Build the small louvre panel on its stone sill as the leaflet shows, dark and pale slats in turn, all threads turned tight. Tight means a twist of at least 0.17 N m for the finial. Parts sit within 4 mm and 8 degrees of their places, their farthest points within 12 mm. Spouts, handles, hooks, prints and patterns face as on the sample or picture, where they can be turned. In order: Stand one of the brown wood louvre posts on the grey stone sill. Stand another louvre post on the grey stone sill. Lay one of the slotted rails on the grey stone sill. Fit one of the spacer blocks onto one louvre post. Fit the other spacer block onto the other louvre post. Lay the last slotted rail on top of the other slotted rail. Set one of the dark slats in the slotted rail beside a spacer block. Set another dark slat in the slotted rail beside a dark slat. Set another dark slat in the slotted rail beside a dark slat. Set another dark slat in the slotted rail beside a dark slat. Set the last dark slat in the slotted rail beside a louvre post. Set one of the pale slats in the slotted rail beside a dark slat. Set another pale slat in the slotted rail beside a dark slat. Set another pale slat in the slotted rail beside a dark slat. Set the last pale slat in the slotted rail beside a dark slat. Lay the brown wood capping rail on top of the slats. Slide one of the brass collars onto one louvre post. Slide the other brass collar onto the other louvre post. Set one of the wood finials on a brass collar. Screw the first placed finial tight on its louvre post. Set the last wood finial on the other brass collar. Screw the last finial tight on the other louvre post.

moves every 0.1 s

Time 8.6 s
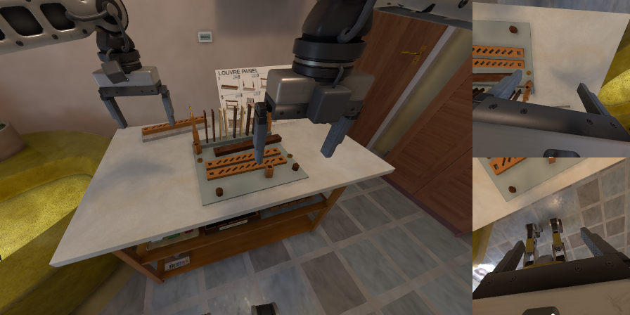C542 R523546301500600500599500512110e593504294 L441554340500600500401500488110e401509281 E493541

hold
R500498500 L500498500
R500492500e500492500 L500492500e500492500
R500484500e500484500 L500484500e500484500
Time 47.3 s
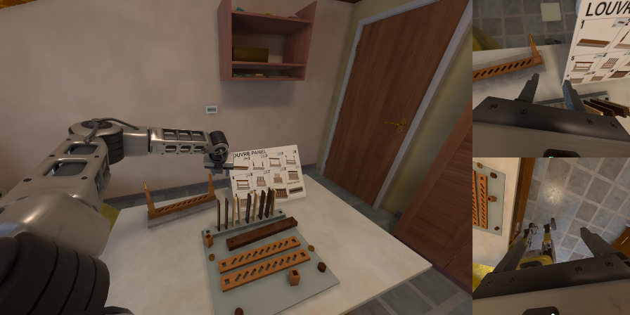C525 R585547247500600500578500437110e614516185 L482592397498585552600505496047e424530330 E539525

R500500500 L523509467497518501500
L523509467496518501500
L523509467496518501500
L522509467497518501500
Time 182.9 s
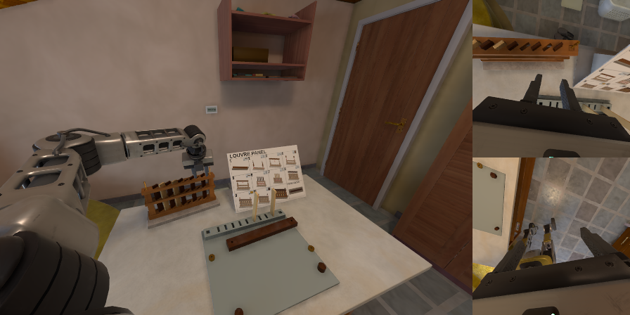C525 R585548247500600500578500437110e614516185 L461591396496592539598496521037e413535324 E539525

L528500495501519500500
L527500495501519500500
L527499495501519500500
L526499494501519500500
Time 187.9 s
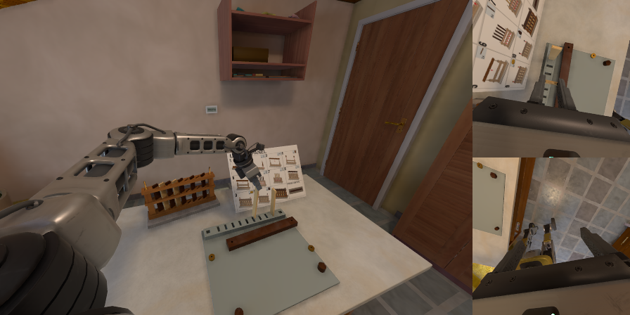C525 R585547247500600500578500437110e614516185 L520594383542590515534500406024e438535336 E539525

L488464505500490500500
L482470507500485500500
L479476509500482500500
L478481510500481500500
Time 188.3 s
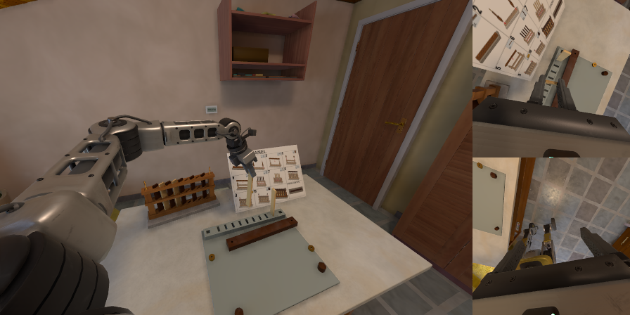C525 R585547247500600500578500437110e614516185 L512582387538589524554500416024e432530333 E539525

L477484509501481501500
L477486509501481501500
L477487509500482500500
L477489509500482500500
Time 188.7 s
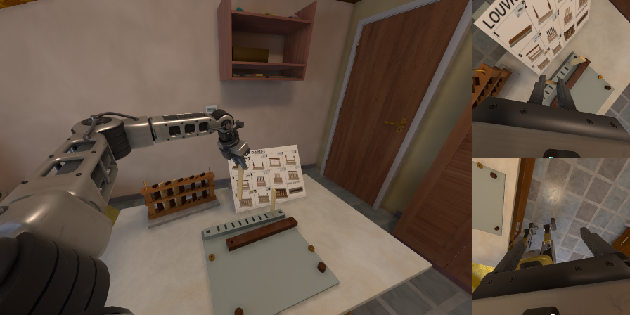C525 R585547247500600500578500437110e614516185 L504576390530589533573501432024e427528331 E539525

L477489509501481500500e493493496
L477489509501481501500e494493496
L477490508500482501500
L477491508500482500500
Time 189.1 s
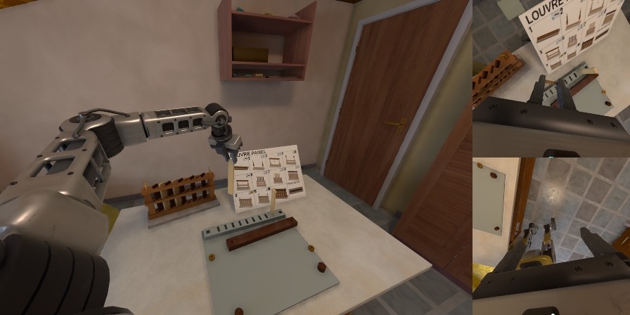C525 R585548247500600500578500437110e614516185 L492572394518589541590502457024e424527329 E539525

L477490508501481500500
L476490508501481500500
L477491508501481500500
L477491508500481500500
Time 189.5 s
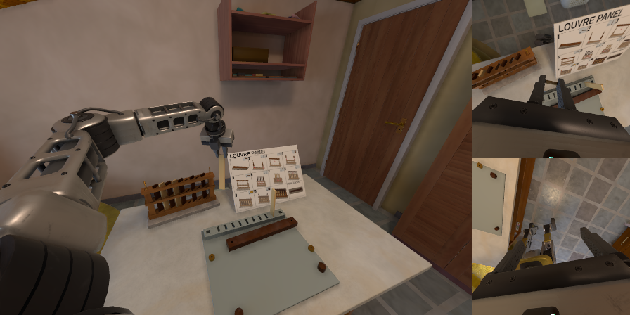C525 R585548247500600500578500437110e614516185 L484568397508589545598501481024e422526328 E539525

L477490508500482501500
L477490507501482501500
L476490507501481500500
L476490507500481500500
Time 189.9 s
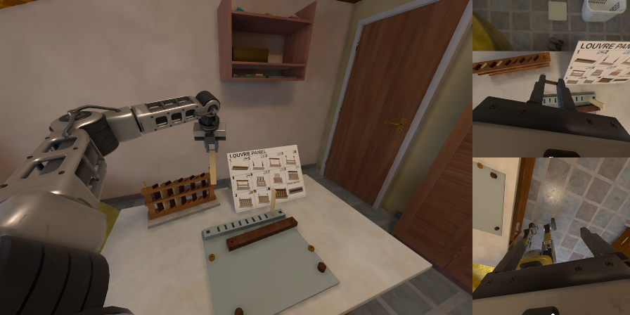C525 R585548247500600500578500437110e614516185 L472563400493589546599502512024e422525328 E539525

L476490507500481500500
L477491506501482501500
L477491506501482501500
L477491506500481500500e505493501
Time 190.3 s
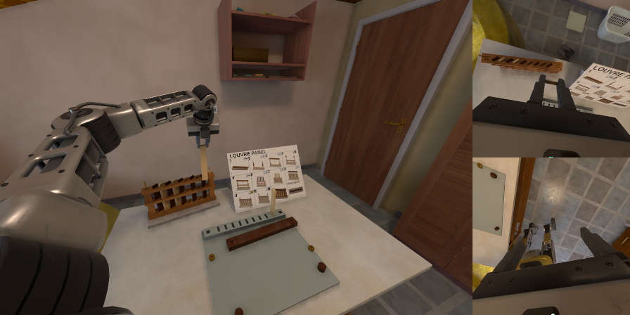C525 R585548247500600500578500437110e614516185 L462559403480588543592502539024e423524328 E539525

L477491507500481500500e506493501
L477492507501482500500e506493501
L476493506501482501500e506495501
L477493505501481501500
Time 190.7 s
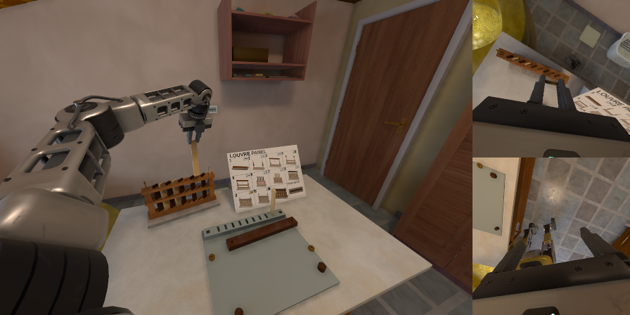C525 R585548247500600500578500437110e614516185 L452556406469588536578502562024e426521329 E539525

L477495505500481500500
L477498506500482500500
L478500506501482500500
L480505505501483501500
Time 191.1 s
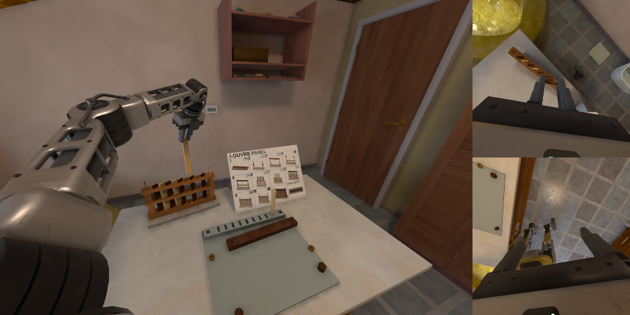C525 R585547247500600500578500437110e614516185 L443555408461588528561501580024e430520330 E539525

L483509504501486501500
L489512502500491500500
L495513501500495500500
L498508500
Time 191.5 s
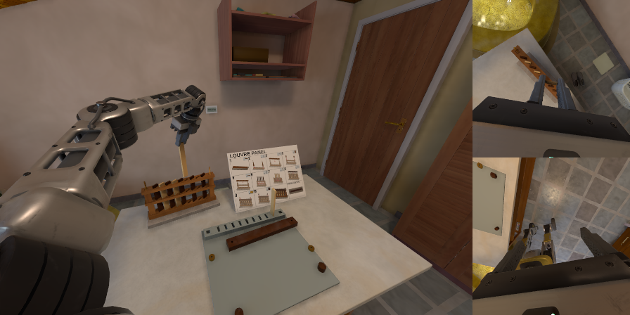C525 R585547247500600500578500437110e614516185 L438560409457587522548501588024e432522332 E539525

L499503500
hold
hold
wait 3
L501504499501500499500
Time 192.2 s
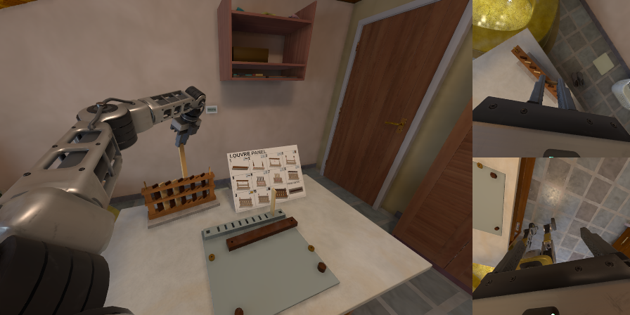C525 R585548247500600500578500437110e614516185 L438561409457587522548501588024e432522332 E539525

L502509498
L501510499
L501508500500501500500
L501509500
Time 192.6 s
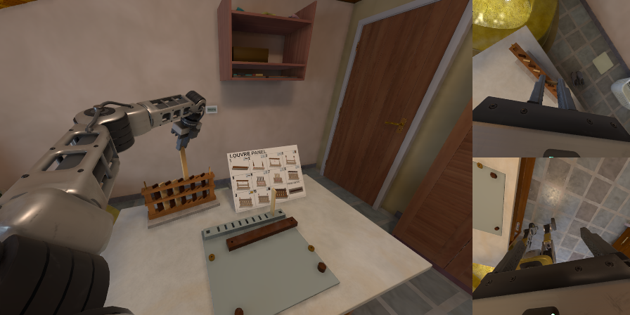C525 R585548247500600500578500437110e614516185 L439564409458587524548500588024e430524331 E539525

L500512500
L499519500
L500523500
L500525500
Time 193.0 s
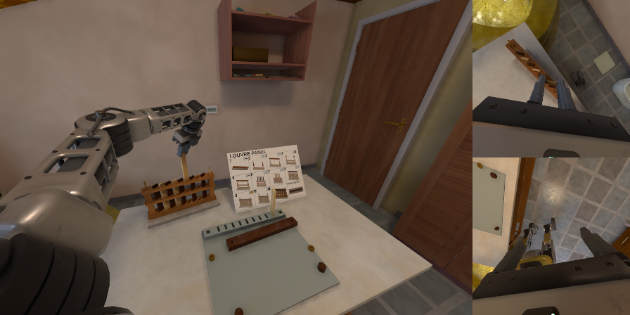C525 R585547247500600500578500437110e614516185 L438573409457587523548500588024e429526332 E539525

L500523500
L500519500
L500515500
L500516500
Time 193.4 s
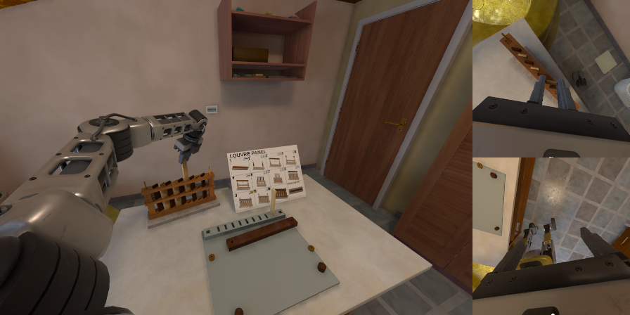C525 R585548247500600500578500437110e614516185 L438581409458587523548500588024e428529332 E539525

L500520500
L500523500
L500524500
L500524499
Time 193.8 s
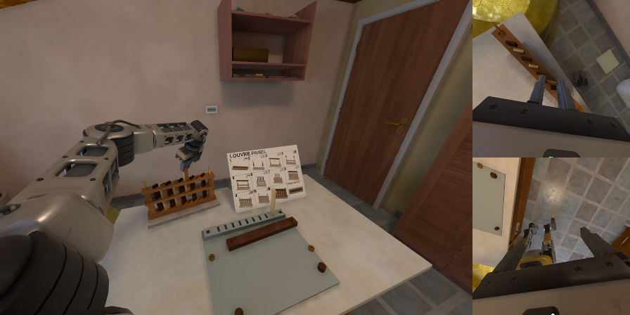C525 R585548247500600500578500437110e614516185 L438589409458587523548500588024e429532332 E539525

L500523499
L500518500
L500514500
L500514500
